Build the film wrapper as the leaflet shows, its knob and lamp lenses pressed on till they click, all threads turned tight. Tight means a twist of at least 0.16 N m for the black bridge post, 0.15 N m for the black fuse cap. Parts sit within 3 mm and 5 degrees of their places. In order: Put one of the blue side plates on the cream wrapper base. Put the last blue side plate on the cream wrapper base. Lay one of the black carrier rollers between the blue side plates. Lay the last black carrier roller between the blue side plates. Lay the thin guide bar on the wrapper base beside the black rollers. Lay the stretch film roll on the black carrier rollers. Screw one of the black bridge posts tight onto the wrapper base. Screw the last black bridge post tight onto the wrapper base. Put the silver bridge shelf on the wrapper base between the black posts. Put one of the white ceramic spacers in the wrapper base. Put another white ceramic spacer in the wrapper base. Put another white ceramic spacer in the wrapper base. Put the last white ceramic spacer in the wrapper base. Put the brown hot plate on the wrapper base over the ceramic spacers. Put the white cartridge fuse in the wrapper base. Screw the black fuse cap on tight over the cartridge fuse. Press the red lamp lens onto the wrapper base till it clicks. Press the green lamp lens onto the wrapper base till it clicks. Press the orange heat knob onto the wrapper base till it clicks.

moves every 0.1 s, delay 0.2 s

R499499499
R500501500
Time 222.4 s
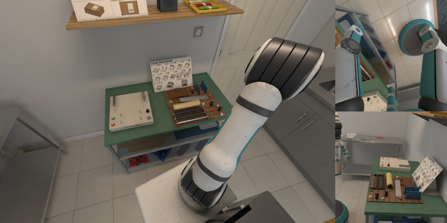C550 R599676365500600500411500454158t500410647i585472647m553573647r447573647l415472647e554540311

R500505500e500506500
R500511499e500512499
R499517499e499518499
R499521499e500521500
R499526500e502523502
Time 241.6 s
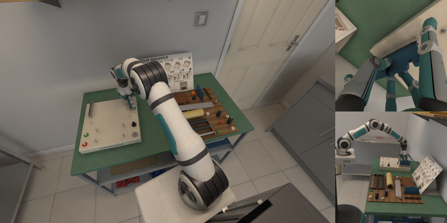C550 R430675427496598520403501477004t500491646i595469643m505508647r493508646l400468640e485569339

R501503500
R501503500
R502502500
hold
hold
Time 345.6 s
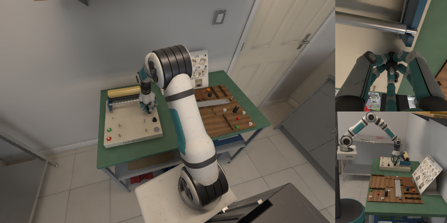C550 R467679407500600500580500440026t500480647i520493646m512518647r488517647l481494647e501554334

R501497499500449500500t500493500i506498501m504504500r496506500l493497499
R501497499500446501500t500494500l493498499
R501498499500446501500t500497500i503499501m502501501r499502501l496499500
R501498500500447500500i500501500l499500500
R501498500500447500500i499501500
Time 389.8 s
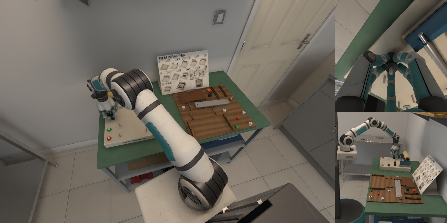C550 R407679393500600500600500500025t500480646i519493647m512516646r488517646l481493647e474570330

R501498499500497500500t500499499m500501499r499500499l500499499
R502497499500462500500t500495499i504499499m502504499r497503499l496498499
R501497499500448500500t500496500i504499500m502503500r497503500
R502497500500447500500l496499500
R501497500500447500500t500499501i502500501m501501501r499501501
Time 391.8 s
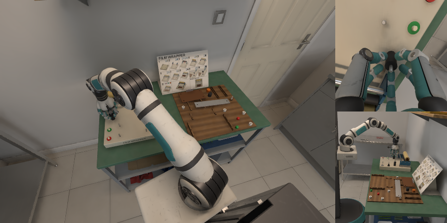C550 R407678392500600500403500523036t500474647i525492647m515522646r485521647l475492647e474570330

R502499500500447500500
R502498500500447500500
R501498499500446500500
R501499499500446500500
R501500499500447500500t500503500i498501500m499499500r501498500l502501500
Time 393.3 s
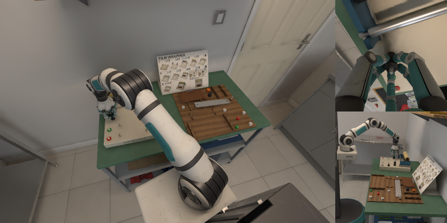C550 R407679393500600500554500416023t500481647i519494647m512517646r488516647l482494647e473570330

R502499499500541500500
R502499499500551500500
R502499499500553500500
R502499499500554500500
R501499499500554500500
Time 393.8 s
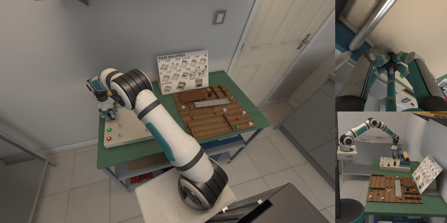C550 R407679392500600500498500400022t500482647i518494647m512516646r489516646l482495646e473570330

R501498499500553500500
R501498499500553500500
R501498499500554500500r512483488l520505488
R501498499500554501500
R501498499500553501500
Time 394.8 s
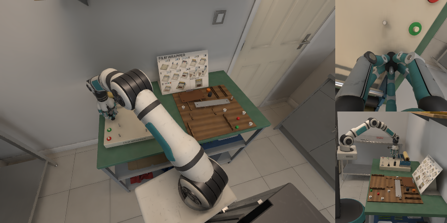C550 R407679392500600500409500541022t500482647i518494647m511516646r489516646l482494646e473570330

R501498500500553501500
R501498500501554501500
R501498500501554500500
R501498500500553500500
R501498500500553500500
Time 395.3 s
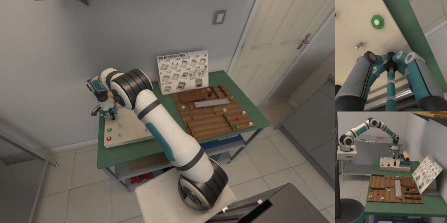C550 R407679392500600500484500599022t500482647i518494647m512516646r489515646l482494646e473570330

R501498500500553500500
R501498500500553500500i480508487m487485489r511483488
R501498500501554500500
R501498500501554500500t500514492i482507488m489486490r511484489l518504489
R502498500500553500500t500506497i491503496m495493496r505493496l509502496
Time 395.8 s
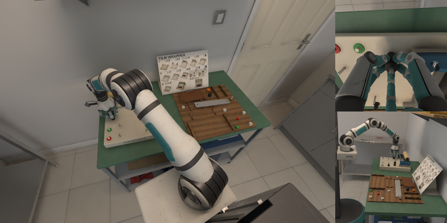C550 R407679392500600500573500568022t500482647i518494646m511516646r488515646l482494646e473570330

R502498500500553500500t500499500i500499500m501500500r501500500l500501500
R502498500500554500500i501500500r500501500l499500500
R501498499501554500500i501500500m501501500
R501498499500530500500t500500499r500500499l500499499
R501497499500488500500t500498499i502500499m501502499r499501499l499499499
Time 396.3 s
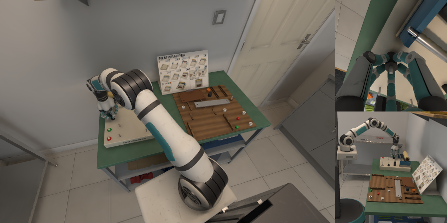C550 R407679393500600500597500477026t500480647i520493647m513517646r488517647l480494647e473570330

R502497500500458500500t500494499i505499499m503505499r496504499l495498499
R502497499500447500500t500494500i505498500m503505500r496505500l494498500
R502497499500446500500m502503501r497503500l496498500
R501497500500447501500r499501501
R501498500500447501500
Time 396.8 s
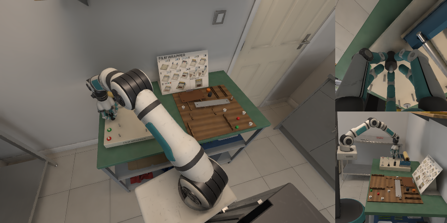C550 R407678392500600500598500519037t500474646i524492646m515522646r484521646l476492646e474570330

R501499500500446500500m500499500
R501499499500446500500
R501499499500447500500
R502498500500447500500
R502498500500447500500
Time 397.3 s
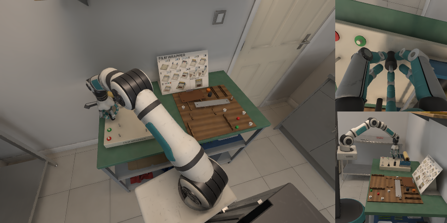C550 R407678392500600500538500592038t500473646i525492647m516521646r484522647l475491646e474570330

R501499500500447500500
R501499499500446500500
R501499499500446500500
R501498499500447500500
R501499500500447500500
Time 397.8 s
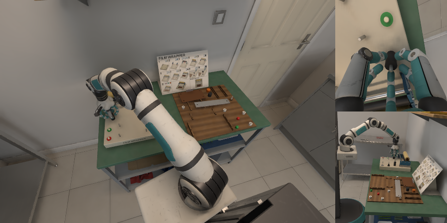C550 R407678392500600500444500583037t500473646i525492647m516521646r484522647l475491646e474570330

R501499500500447500500
R502499499500447500500
R502498499500446500500
R501498499500446500500
R501499500500447500500
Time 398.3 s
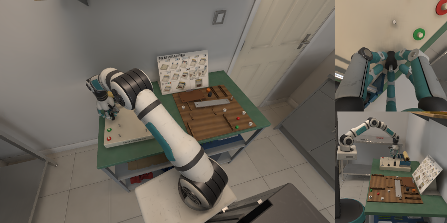C550 R407678392500600500400500500037t500473646i525492647m516521646r484522647l475491646e474570330

R501499500500447500500
R502499500500447500500
R502499499500447500500l500501500
R501500499500446500500t500502500i497501500m498498500r502497499l502501500
R501500499500446500500t500505500i495502500m497496500r504495499l504502500
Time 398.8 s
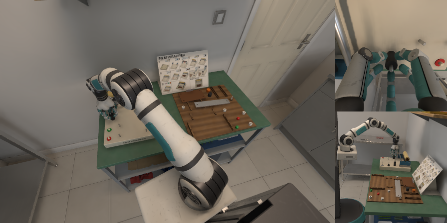C550 R407678393500600500445500417037t500473646i525492647m516521646r484522647l475491646e474570330

R501501500500447500500i495502500r504496500
R502501500500447501500t500505500i495502500m497496500r503496500l504501500
R502501500500452501500t500505500i495502500m497496500r503496500l504501500
R501500499500471500500t500505500i494502500m497496500r502498500l504501500
R501499499500489500500t500499500i499500499m500500499r501500500l502501500
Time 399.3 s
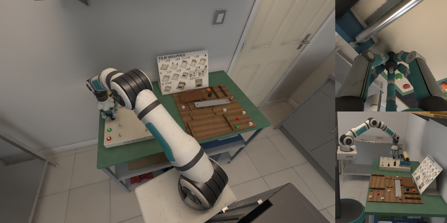C550 R407679393500600500538500408026t500479647i520494647m513517647r487517647l479493646e474570330

Rt500506497i490502495m495492495r507492495l507503496
Rt500512493i483505489m490486490r511486490l515505491
Rt500513493i480506489m489484490r512484489l517506490
R501499500500501500500t500513493i480506488m489485490
R501499499500514500500m489485490r512484489
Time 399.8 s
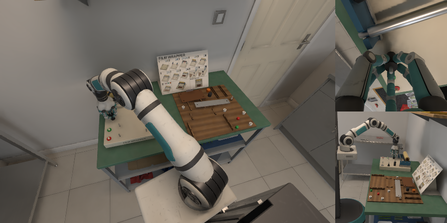C550 R407679392500600500554500416023t500481646i518494647m511516646r488515647l481494646e473570330

R501499499500535500500l517505490
R501499499500549500500t500513493i480507488m488484489r512483488
R501499500500553500500t500514492i479507487m487484488r513483487l518505489
R501499500500553500500
R501498500500553500500r512483488
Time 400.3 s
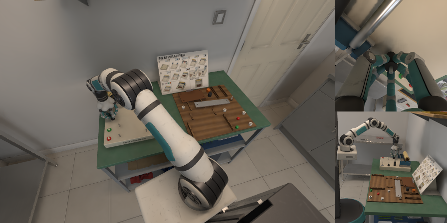C550 R407679392500600500504500400022t500481646i518494647m511515646r489515646l482494646e473570330

R501498500500554500500
R501498500500554500500
R501498499500553500500
R501498499501553500500
R501498500501554500500
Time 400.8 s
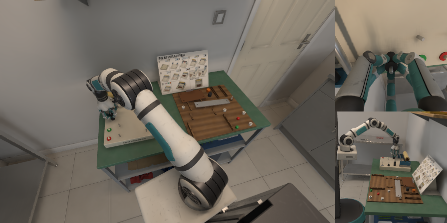C550 R407679392500600500419500441022t500481646i518494647m511515646r489515646l482494645e473570330

R501498500500554500500
R501498500500553500500
R501498500500553500500i479508487m487484489
R501498500500554501500
R501498500500554501500
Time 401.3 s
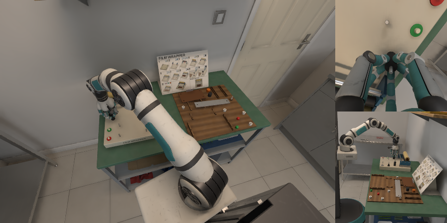C550 R407679392501600500406501535022t500481646i518494647m511515646r489515646l482494646e473570330

R501498500500553500500
R501498500500553500500
R501498499500553500500
R502498499500554500500
R502498499500554500500
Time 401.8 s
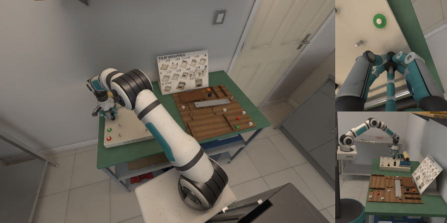C550 R407679393500600500477500597022t500481646i518494647m511515646r488515646l482494646e473570330

R501498500500553500500
R501498500500553500500
R501498499500554500500
R501498499500554500500
R501498499500553500500t500508496i488505494m493491495r507490494l511503495
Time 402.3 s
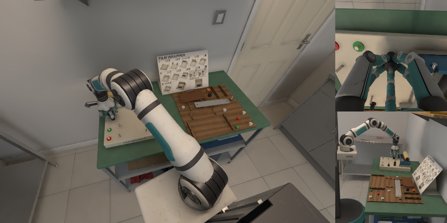C550 R407679393500600500569500573022t500481646i518494647m511515646r488515646l482494646e473570330

R501498499500553500500t500501500i499500500m499499500r501499500l501500500
R501498499500554500500t500499500i501500500m500500499r499500500l499500500
R502498500500554500500m500500499r500500499
R502498500500540500500t500499499i500500499m500500499r499500499l500499499
R501498499500501500500i501500499m500501499r499500499l499499499
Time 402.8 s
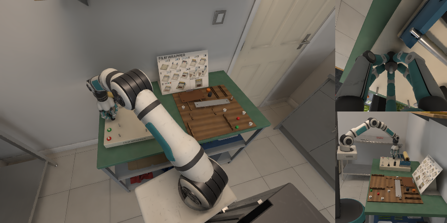C550 R407679392500600500598500482026t500479647i520494647m513517647r487517647l480494646e473570330

R501497499500465500500t500496500i504499500m502504500r497503500l496498500
R501496499500449500500t500495500i507498499m503505500r497504500l495498500
R502496500500447500500i505498500l496499501
R502498500500447500500i503499500r499502500
R501498500500447500500i500499500m501500500
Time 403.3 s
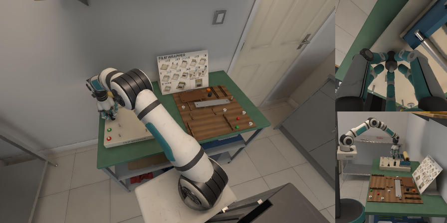C550 R407678392500600500599500513034t500475646i524493646m515520646r485520646l476492646e474570330

R501498500500446501500
R501499499500446501500
R502499499500447500500
R501499499500447500500
R501499500500447500500
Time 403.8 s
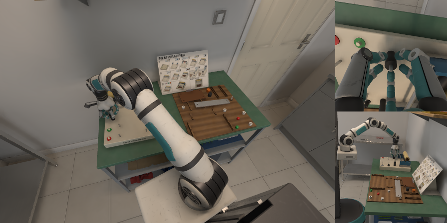C550 R407678392500600500544500590037t500474646i525491646m516521646r484521646l475492647e474569330

R502499500500447500500
R502498500500447500500
R501498499500447500500
R501499499500447500500
R501499499500446500500
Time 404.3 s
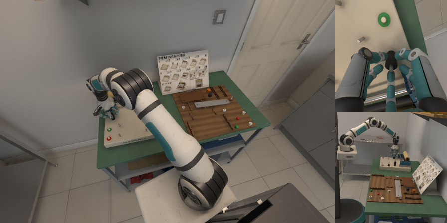C550 R407678393500600500450500587037t500474646i525491646m516521646r484521646l475492647e474569330

R502499500500446500500
R501499500500447500500
R501499500500447500500
R501499499500447500500
R502499499500447500500
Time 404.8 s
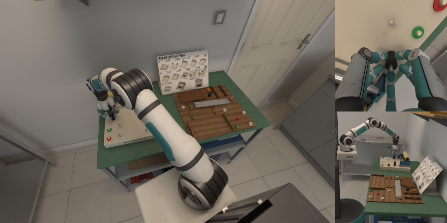C550 R407678393500600500400500507037t500474646i525491646m516521646r484521646l475492647e474570330

R501499499500447500500t500501500i498501500m499499500r502499500l502501500
R501500500500447500500t500504500i496502500m497497500r503497500l505501500
R501501500500447500500r503496500
R502501500500447501500t500504500i496502500m497497500r503496500l505501500
R502501499500453501500t500504500i496501500m497496500r503496500l505502500
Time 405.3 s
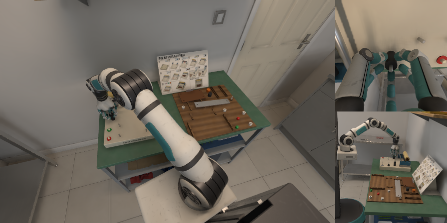C550 R407679392501600500439500421032t500476646i523492646m515520646r486519647l477493647e473570330

R502500499500473500500t500504501i496501500r503496500l505502500
R501499499500491500500t500504501i495501500m497496500r501500500l500501500
Rt500503498i495502497m497495497r504495496l506503496
Rt500508495i487504493m492489493r509488492l514505492
R501500499500507500500t500512492i482506489m489484489r513483488l520507488
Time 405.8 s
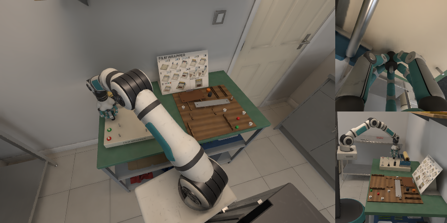C550 R407679393500600500488500401025t500480648i520494647m512517647r487517647l481493647e473570330

R501499500500526500500t500509495i486504492m492488492r510488492l515506492
R502499500500544500500
R502498500500552500500t500509495i486505492m491489492r509488492
R501498499500553500500t500511494i484506490m489487490r510486490l517506490
R501498499500553500500t500512493i482506489m488485489r512484489l519507489
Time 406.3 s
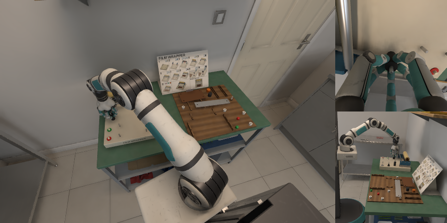C550 R407679393500600500447500415023t500481646i518494646m512516646r489515646l482494646e473570330

R501498499500554500500t500513492i481507488m488484488r512483488l520507488
R501498499500554500500
R501498499500553500500t500513493
R501498500500553500500m488485489
R501498500500553500500
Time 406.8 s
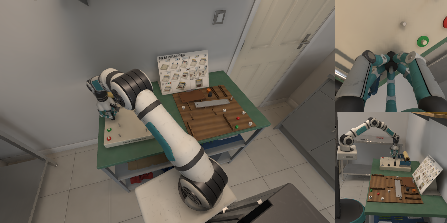C550 R407679392500600500400500498022t500481645i518494646m511515646r488515646l482493646e473570330

R501498499500554500500
R501498499500554500500
R501498500500553500500
R501498500500550500500
R501498500500539500500
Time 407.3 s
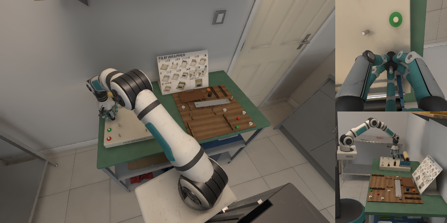C550 R407679392500600500443500582022t500481646i518494646m511516646r488515646l482493646e473570330

R501498500500529501500
R501498499500525501500i482506489r512485489l519507488
R501498499500525500500m489486490r512485490l519507489
R501498500500524500500t500510495i486505492m491489492r510488492l515506491
R501498500500524500500t500509495i487504493m492490493r509489493l514505492
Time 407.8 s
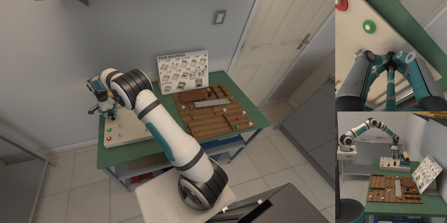C550 R407679392500600500503500600022t500481646i518494646m511516646r488515646l482493646e473570330

R501498500500525500500t500510495i485506492m490488492r510487492l516505491
R501498500500525500500t500512494i483508490m488487490r510485490l518505490
R501498500500524501500t500513493i482509488m485486489r510482489l521504488
R501498500501524501500i482510488r508481489l521502488
R501498500501525500500i482511488m483487489
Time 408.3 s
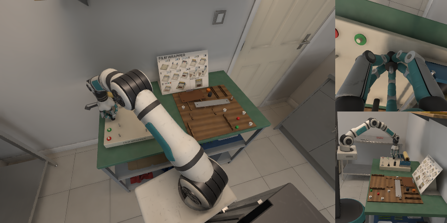C550 R407679392501600500546500589022t500481646i518492646m514514646r491517646l482496646e473571330

R501498500500525500500i482512488m483488489l521500488
R501498500500525500500i482513488r506480489
R501498500500523500500
R501498500500517501500i483515488m480490489r504479489l522497489
R501497500500512501500i485517489r503477489l523493489
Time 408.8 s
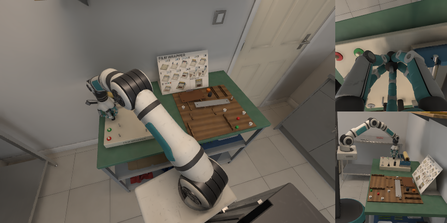C550 R407679392501600500579499561022t500481646i517490646m515513646r493517646l482498646e473570330

R501497500500510500500i486518489m479492489r501477489l523491488
R501499499500500500500i487520489m478493489r500476489l524490488
Rt500513492i488521488m477494489r500475488l525488487
hold
Rm476495489r499475488
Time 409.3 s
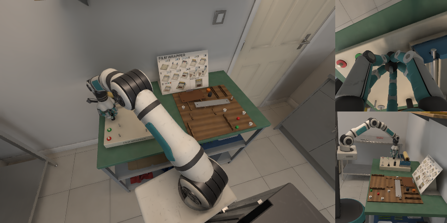C550 R407680392500600500585500552022t500481645i515489645m515512645r493518646l481499646e473570330

hold
Rt501512494i487516490m481492490r502478489l523493488
Rt500505498i494505497m493496497r502491496l511496496
Rt500499500i501500500m500500501r500500501l500499500
Rm500501500r499500500l500499500
Rr499500500l499499500
Rt500500499i501501499m499501499r498500499
Rt500498499i502500499m500502499r498500499l499498499
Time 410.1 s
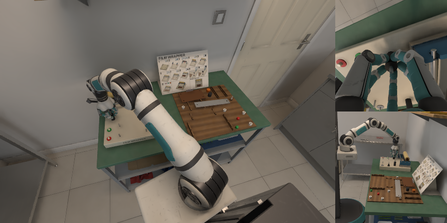C550 R407679392500600500586500551025t500479646i517488646m517512646r493520647l479499647e473570330

R502499500t500495500i504500500m501504500r496502500l496498500
Rt500496501m501505500r496502500l496498500
Rt500499500
Rt500500501i503501501m499503501r497501500l498497500
Rt500499501i504502501m499503501r497500500l499496500
Rt500498501i504503501m498503501r497500501
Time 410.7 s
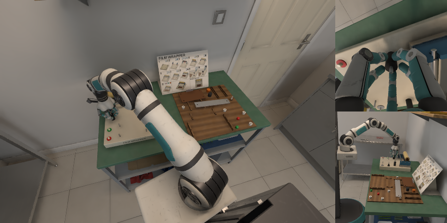C550 R407680392500600500586500551033t500475646i521488645m518517646r489522646l475497646e473570330

Rl500498500
Rr498500500
Rm500501500l500499500
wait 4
R502488500
R502477500
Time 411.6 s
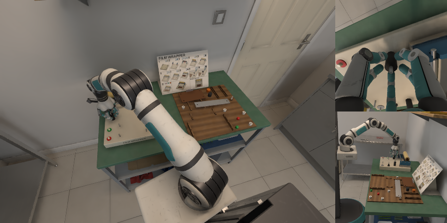C550 R407680392500600500586500551037t500474646i525491646m516521647r485522646l475492646e473570330

R502469500
R504469500
R512471502
R520475504
R523484505
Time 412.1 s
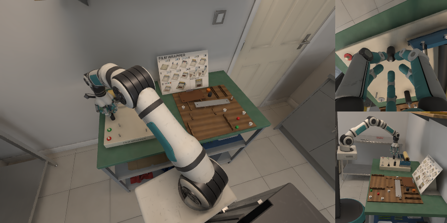C550 R407669393500600500586500551037t500474646i525491646m516521647r485522646l475492646e476566328

R521494505
R513499502
R505499501
hold
hold
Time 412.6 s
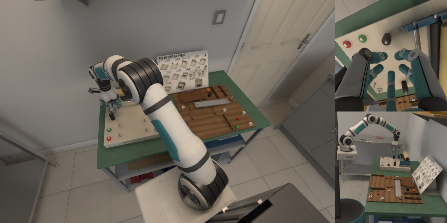C550 R416662395500600500586500551037t500474646i525491646m516521647r485522646l475492646e482559327

R502499499t500499500i501500500m500501500
Rt500491503i513496504m505508503r495507503l488496504
Rt500471506i540488506m517524506r483524506l460487506
Rt500451503i562480498m526536503r472538503l438480498
Rt500451498i567478484m528538498r471539498l433478484
Rt500466494i545485482m522531494r478530494
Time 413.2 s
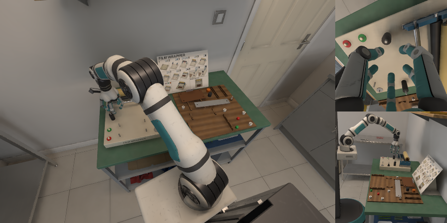C550 R417662395500600500586500551073t500454652i549484653m526536652r474536651l451484653e482559327

Rt500483495i524492486l477492486
Ri510497492l488496491
Ri508497493l491497492
Ri507498494l493498494
R504499500500499500500t500506500m499499500r501498500
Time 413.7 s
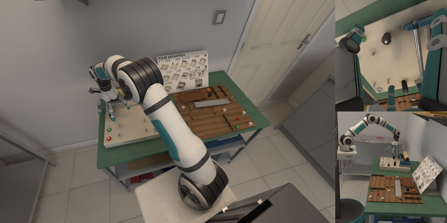C550 R417662395500600500586500551158t500410647i607465634m552572647r448572647l392465634e482559327

R516499503500497501500t500510500m497496500r503495500
R530499507500494501500t500512500m495493500r505493500
R542498510500492501500t500510500m495492500r506492500
R549499512500490500500t500507500m494491500r506492500
R552499513500490500500t500505500m494491500r506492500
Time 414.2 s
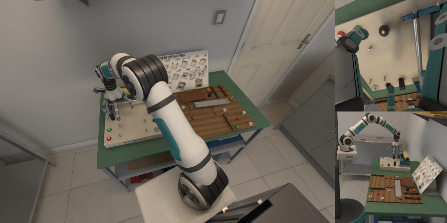C550 R425662397499600500583501556146t500421647i613463629m548567647r452566647l387464629e485557327

R553499513500490500500t500504500m494491500r506491500
R553499512500490500500t500505500m494491500r507491500
R552499512500490500500t500506500m493491500r507491500
R552499513500490500500t500507500m493491500r507491500
R552499513500490501500t500507500m493491500r507491500
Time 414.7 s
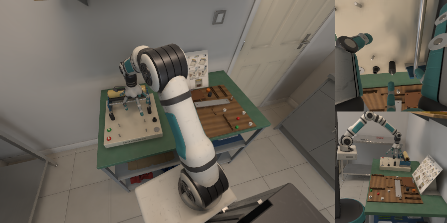C550 R452662404499600500571501571118t500431647i613463629m539553647r462553647l387464629e497550328

R552498513501490501500t500508500m493491500r507491500
R552499512501490500500t500508500m493491500r507490500
R552499512500490500500t500508500m494491500r506491500
R552499512500490500500t500508500m497496500r503496500
R552499513500489500500t500509500m498496500r502497500
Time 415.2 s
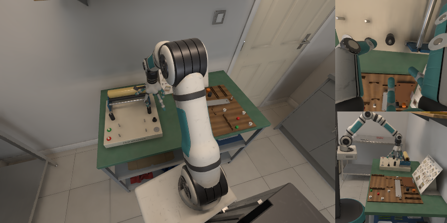C550 R479662411497600500556502583087t500443647i613463629m529540647r472539647l387464629e509547329

R552500513500489500500t500510500
R552500513501490500500t500502499i499500501m497496499r502496499l501500501
R552499512501490500500t500506498i497501502m495493498r505493498l504501503
R552499512500490500500t500503500i499500500m500500499r500501500l500499500
R551500512500490500500t500504500i500500499m499499500r501499500l499500500
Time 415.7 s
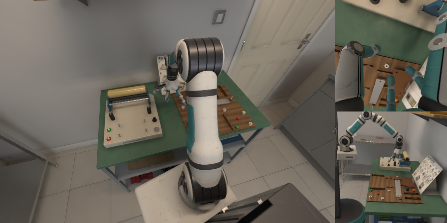C550 R506662418496600500539502592071t500453646i613463629m525534647r475534646l388464629e519547331

R551500512501490500500t500501501i502499498m502503501r498503501l498499498
R551501512501490500500
R551504512501490500500i501500500l498500498
R551507512500490500500r499501500l498500498
R550510512500489500500
